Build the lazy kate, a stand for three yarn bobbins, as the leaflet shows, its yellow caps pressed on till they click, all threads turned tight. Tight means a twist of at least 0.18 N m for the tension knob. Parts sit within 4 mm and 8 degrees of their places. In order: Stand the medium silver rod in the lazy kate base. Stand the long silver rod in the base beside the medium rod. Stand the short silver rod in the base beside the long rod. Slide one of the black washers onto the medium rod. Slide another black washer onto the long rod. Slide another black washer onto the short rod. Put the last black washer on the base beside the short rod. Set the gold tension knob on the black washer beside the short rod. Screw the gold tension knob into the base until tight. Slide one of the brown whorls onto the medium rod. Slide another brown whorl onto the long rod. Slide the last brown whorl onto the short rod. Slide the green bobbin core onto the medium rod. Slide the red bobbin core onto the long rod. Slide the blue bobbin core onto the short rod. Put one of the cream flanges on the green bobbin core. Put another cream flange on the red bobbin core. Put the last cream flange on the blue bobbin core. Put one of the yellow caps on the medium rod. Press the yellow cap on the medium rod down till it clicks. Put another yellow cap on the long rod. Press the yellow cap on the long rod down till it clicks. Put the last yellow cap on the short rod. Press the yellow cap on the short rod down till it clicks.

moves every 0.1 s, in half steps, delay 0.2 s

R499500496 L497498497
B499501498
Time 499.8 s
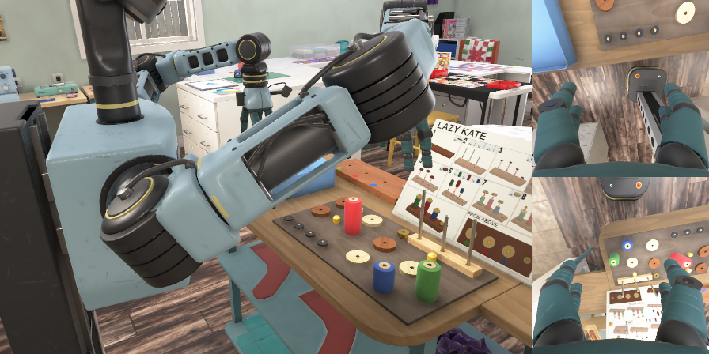C522 R559566434500600500466500594112t519434631i519566631m481566631r481434631e532524363 L496579507500600500534500406112t519566631i519434631m481434631r481566631e424541529

B498504492
R497498497 B496508485
B493512477
B491515470
B489519462
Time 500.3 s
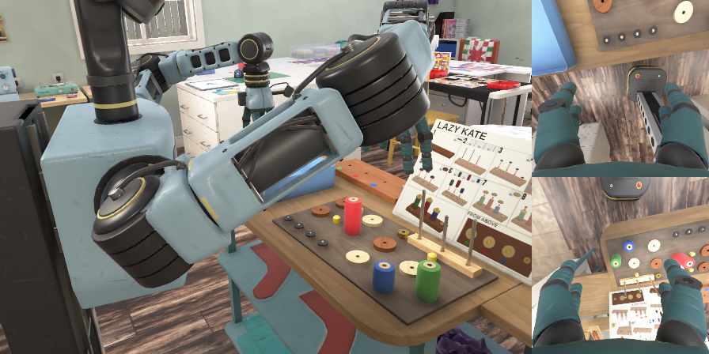C522 R558566431500600500469500595112t519434631i519566631m481566631r481434631e530524362 L497579506500600500531500405112t519566631i519434631m481434631r481566631e426541530

B487523455
B486527449
L499500499 B484530444
B483532438
B482535432
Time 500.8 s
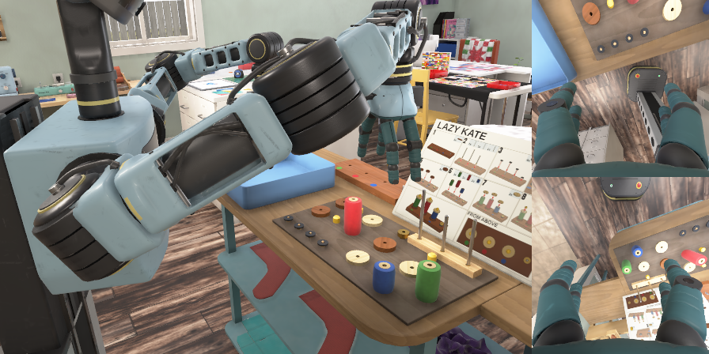C522 R551566421500600500485500599112t519434631i519566631m481566631r481434631e513524357 L503579504500600500515500401112t519566631i519434631m481434631r481566631e436541539

B481538428
B480540425
B479541422
B478542419
B478543417
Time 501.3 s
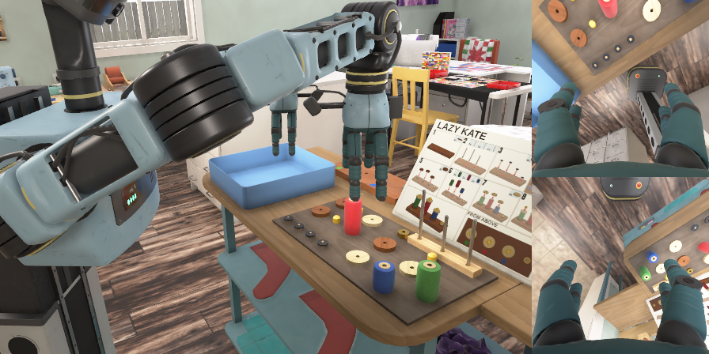C522 R537566406500600500511500599112t519434631i519566631m481566631r481434631e485524355 L513579499500600500489500401112t519566631i519434631m481434631r481566631e456541550

B478544416
B478544416
B478544417
B478543418
B479542420
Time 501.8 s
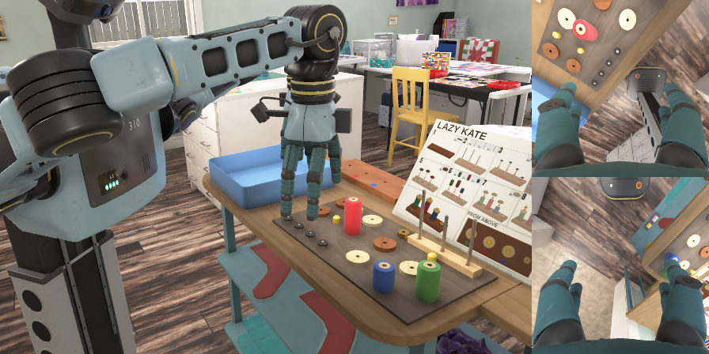C522 R516566394500600500542500591112t519434631i519566631m481566631r481434631e451524361 L522579490500600500458500409112t519566631i519434631m481434631r481566631e484541556

B480541423
B480539426
B481536430
L497498500 B482534434
B483532439
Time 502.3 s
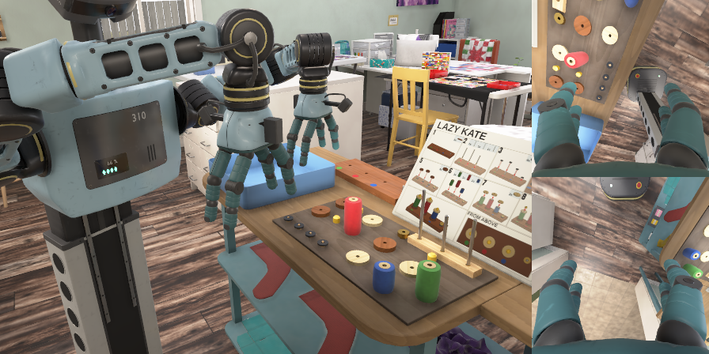C522 R494566389500600500566500575112t519434631i519566631m481566631r481434631e422524377 L528579480500600500434500425112t519566631i519434631m481434631r481566631e510541553

B485529445
B487525452
B488521458
B490518465
B492514472
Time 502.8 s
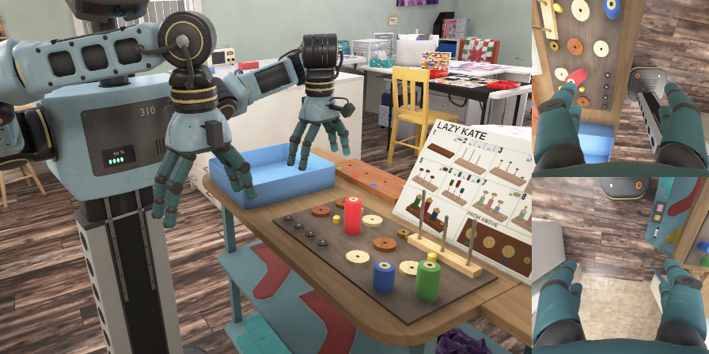C522 R478566390500600500580500560112t519434631i519566631m481566631r481434631e404524394 L530579472500600500420500440112t519566631i519434631m481434631r481566631e529540547

B494510480
B496506488
hold
hold
hold
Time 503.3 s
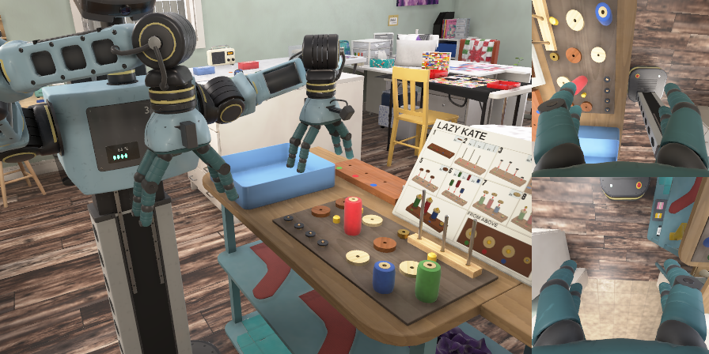C522 R472566391500600500585500553112t519434631i519566631m481566631r481434631e397524403 L530579468500600500415500447112t519566631i519434631m481434631r481566631e536540542

L508502500500508500500t500488500i500512500m500512500r500488500
L521506501503518500500
L538510501504530501500t500489500i500511500m500511500r500489500e506510489
L549514499506538503500t500489499i500510499m500510499r500489499e506506486
L558516496506542503500t500489500i500511500m500511500r500489500
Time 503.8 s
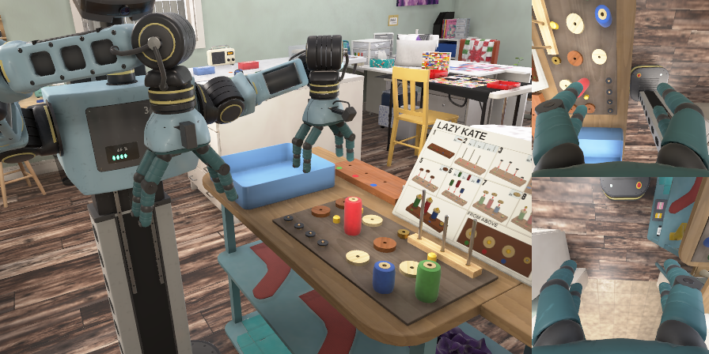C522 R472566391500600500585500553112t519434631i519566631m481566631r481434631e397524403 L532580468500600501412500452095t519555631i519444631m481444631r481556631e537541542

L559518494507544501500t500489500i500511500m500511500r500489500
L562518494506546500500t500488500i500512500m500512500r500488500
L562518494507548499500t500488500i500511500m500511500r500489500
L562518494507548499500t500488500i500511500m500511500r500489500
L562516494507546499500t500488500i500512500m500512500r500488500
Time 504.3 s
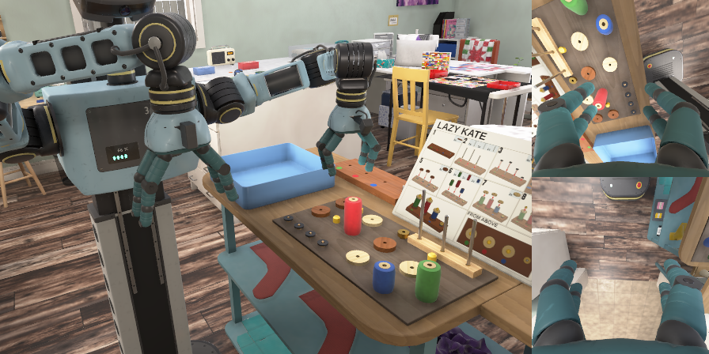C522 R472566391500600500585500553112t519434631i519566631m481566631r481434631e397524403 L545584467498600506402499483062t519538631i519460631m481460631r481540631e538541539

L561516493506546497500t500488500i500512500m500512500r500488500
L561516493506546497500t500495500i500512500m500512500r500488500
L562518492507548496500t500495500i500506500m500506500r500494500
L561518490507548496500i500506500m500506500r500494500e503488466
L561518490507548496500t500496499i500506499m500506499r500495499e501488467
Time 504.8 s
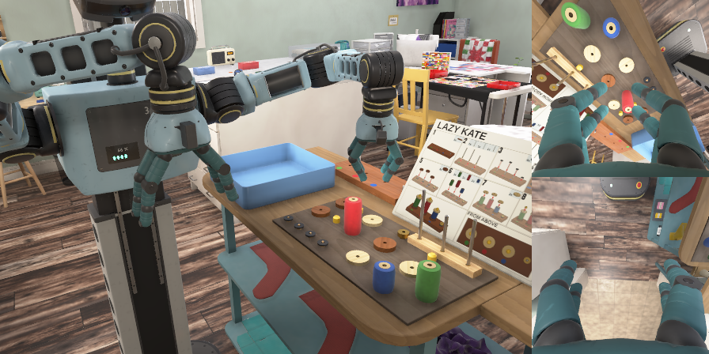C522 R472566391500600500585500553112t519434631i519566631m481566631r481434631e397524403 L559588465501599511402499517030t519522631i519476631m481476631r481523631e539540534

L559516489506546494500t500490497i500514495m500514495r500486495e501490467
L561516490506546494500t500499500i500501500m500501500r500499500e503498466
L561516490506546494500t500503501e504508467
L559518489506548494500
L559518489504548493500
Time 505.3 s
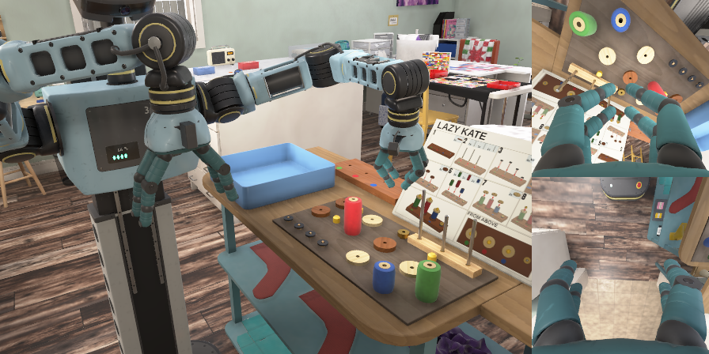C522 R472566391500600500585500553112t519434631i519566631m481566631r481434631e397523403 L573592463508599515413499550014t519516630i519485630m481485630r481515630e539538527

L558516487504548493500
L557516489504546493500
L557516489503548492500
L557516489503548492500
L557516489503548492500
